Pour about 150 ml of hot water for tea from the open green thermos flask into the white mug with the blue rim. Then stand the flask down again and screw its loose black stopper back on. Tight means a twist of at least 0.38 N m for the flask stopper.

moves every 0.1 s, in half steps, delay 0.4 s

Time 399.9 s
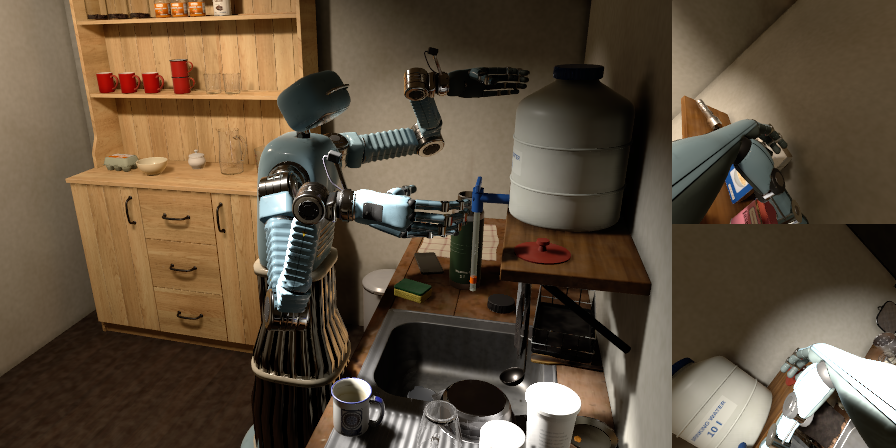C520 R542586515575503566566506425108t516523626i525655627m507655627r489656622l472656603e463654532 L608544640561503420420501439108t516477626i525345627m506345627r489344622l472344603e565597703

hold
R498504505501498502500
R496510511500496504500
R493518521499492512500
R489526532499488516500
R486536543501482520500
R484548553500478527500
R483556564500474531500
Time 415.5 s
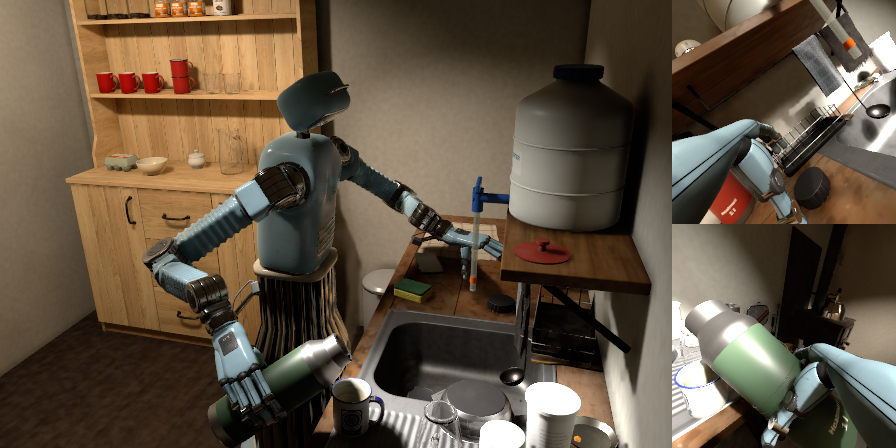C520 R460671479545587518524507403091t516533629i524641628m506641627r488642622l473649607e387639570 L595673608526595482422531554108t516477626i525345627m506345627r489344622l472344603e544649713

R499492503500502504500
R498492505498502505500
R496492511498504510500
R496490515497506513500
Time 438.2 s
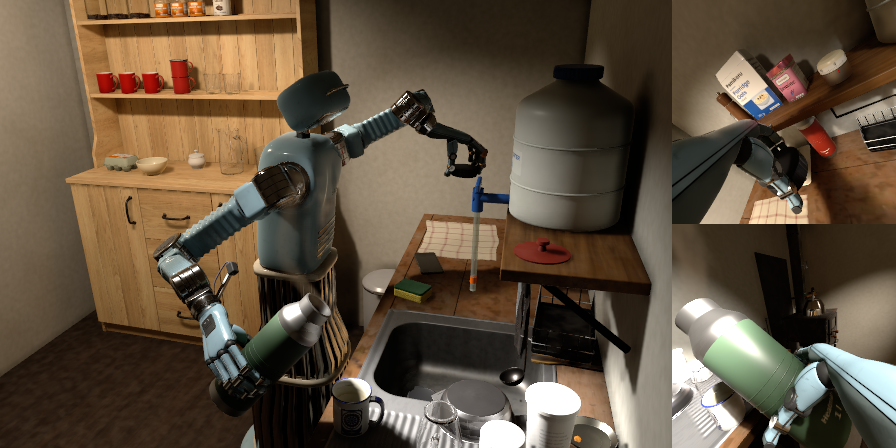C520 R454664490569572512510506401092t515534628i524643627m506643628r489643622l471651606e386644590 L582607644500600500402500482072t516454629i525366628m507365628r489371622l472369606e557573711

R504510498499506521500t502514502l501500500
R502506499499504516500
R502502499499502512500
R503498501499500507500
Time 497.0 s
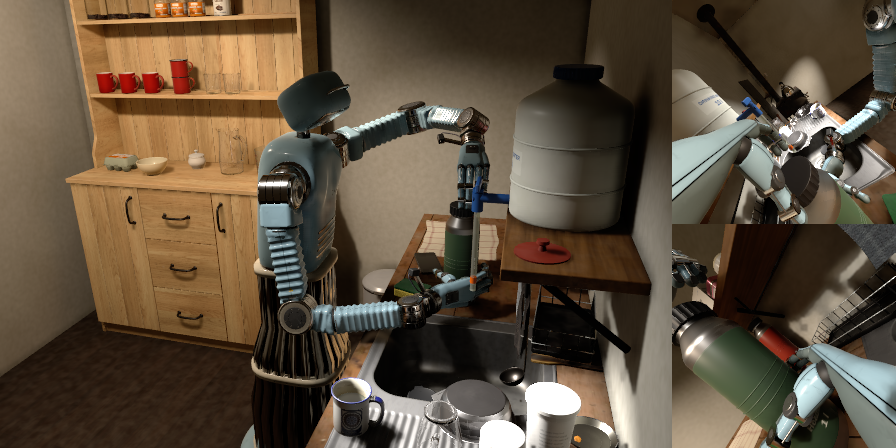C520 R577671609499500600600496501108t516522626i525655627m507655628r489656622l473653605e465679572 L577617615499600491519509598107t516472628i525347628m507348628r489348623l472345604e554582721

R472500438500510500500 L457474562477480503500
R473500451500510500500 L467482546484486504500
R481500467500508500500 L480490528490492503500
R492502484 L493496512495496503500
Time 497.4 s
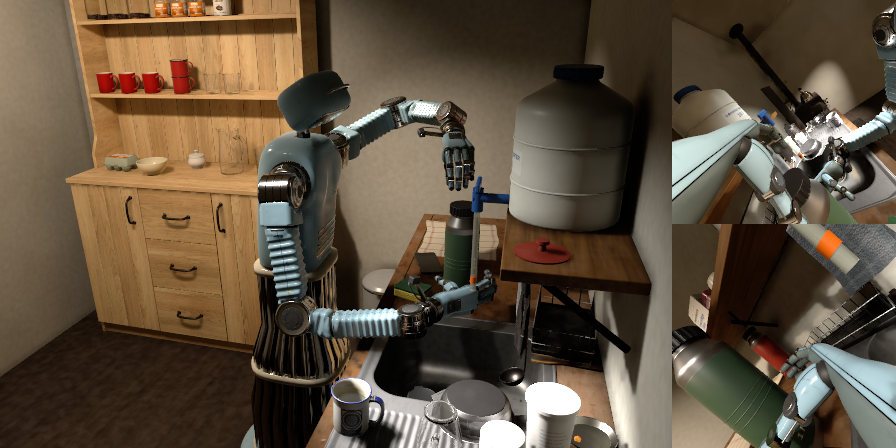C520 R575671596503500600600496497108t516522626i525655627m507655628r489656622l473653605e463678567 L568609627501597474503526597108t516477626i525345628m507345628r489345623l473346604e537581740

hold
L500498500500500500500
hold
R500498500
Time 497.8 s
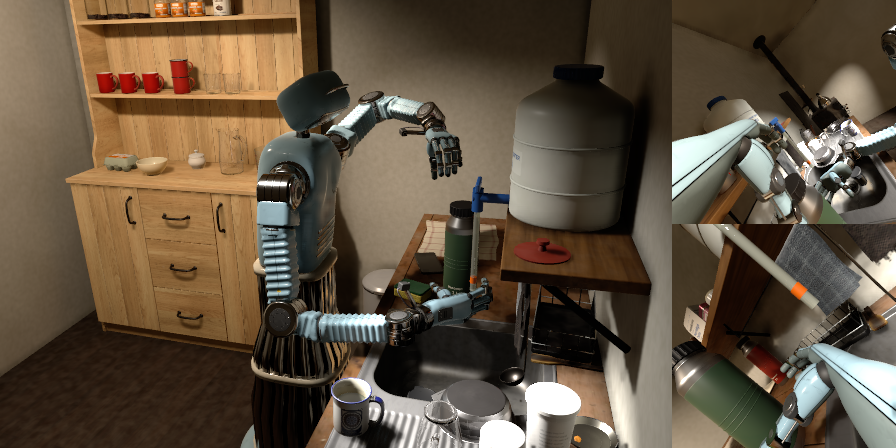C520 R571671588508500600600496492108t516522626i525655627m507655628r489656622l473653605e458678566 L563606634502594465495535594108t516477626i525345628m507345628r489345623l473346605e524578748

hold
R499500498
L500500500
R501500497
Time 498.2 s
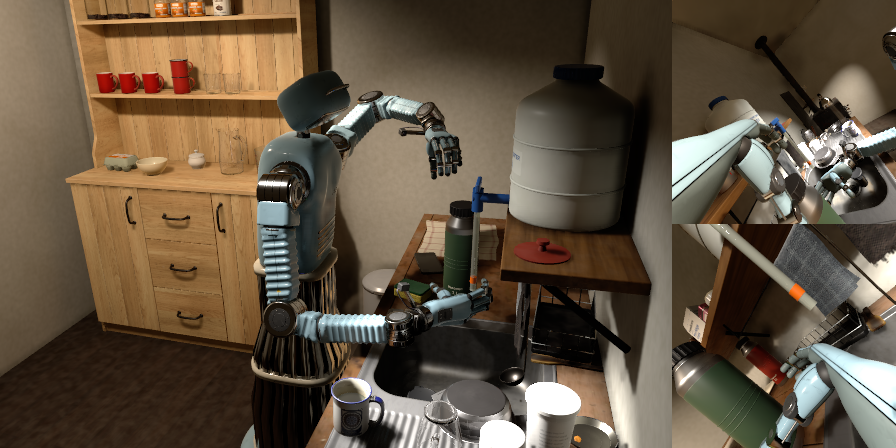C520 R571671588508500600600496492108t516522626i525655627m507655628r489656622l473653605e458678566 L563606634502594465495535594108t516477626i525345628m507345628r489345623l473346605e524578748

hold
hold
hold
hold
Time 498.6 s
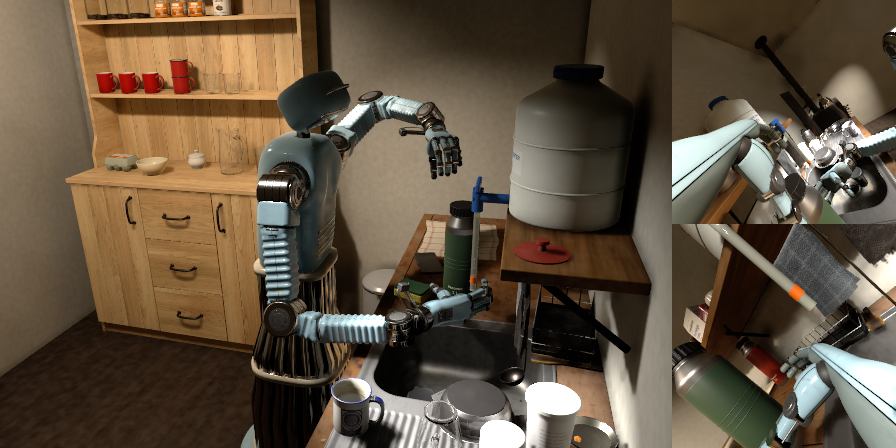C520 R571671588508500600600496492108t516522626i525655627m507655628r489656622l473653605e458678566 L563606634502594465495535594108t516477626i525345628m507345628r489345623l473346605e524578748

hold
hold
hold
hold
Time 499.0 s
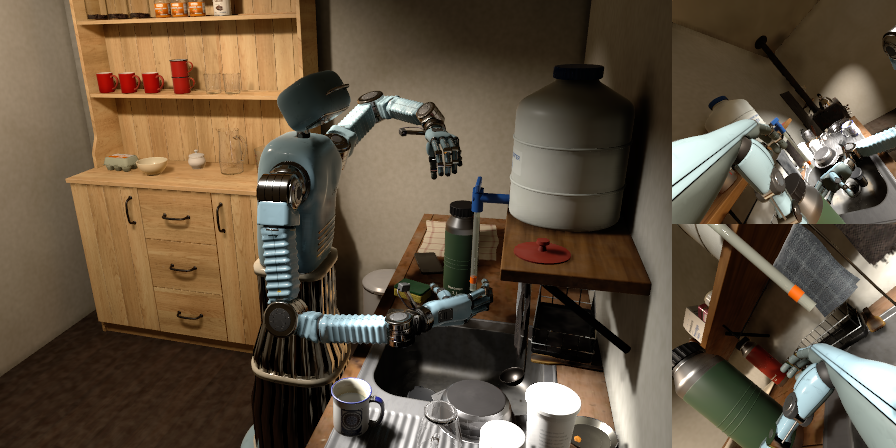C520 R571671588508500600600496492108t516522626i525655627m507655628r489656622l473653605e458678566 L563606634502594465495535594108t516477626i525345628m507345628r489345623l473346604e524578748

hold
hold
hold
hold
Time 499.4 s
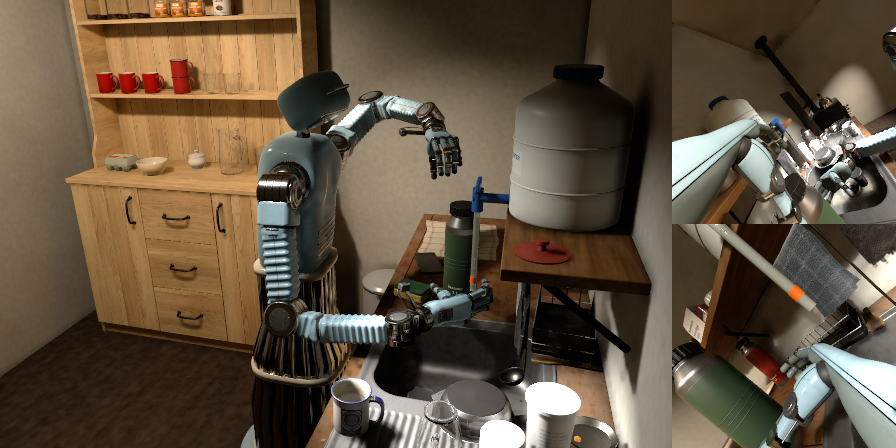C520 R571671588508500600600496492108t516522626i525655627m507655628r489656622l473653605e458678566 L563606634502594465495535594108t516477626i525345628m507345628r489345623l473346604e524578748

hold
hold
hold
hold
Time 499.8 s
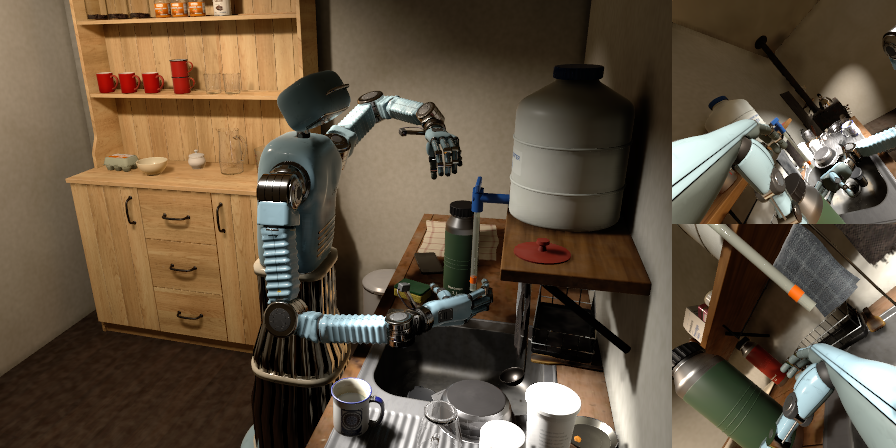C520 R571671588508500600600496492108t516522626i525655627m507655628r489656622l473653605e458678566 L563606634502594465495535594108t516477626i525345628m507345628r489345623l473346604e524578748

hold
hold
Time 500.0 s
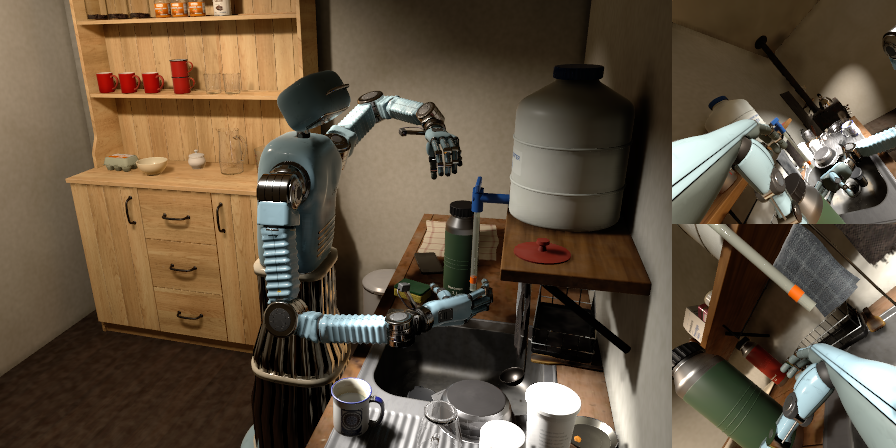C520 R571671588508500600600496492108t516522626i525655627m507655628r489656622l473653605e458678566 L563606634502594465495535594108t516477626i525345628m507345628r489345623l473346604e524578748

hold
hold
hold
hold
hold
hold
hold
hold
hold
hold
hold
hold
hold
hold
hold
hold
hold
hold
hold
hold
hold
hold
hold
hold
hold
hold
hold
hold
hold
Rl500502498
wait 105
done
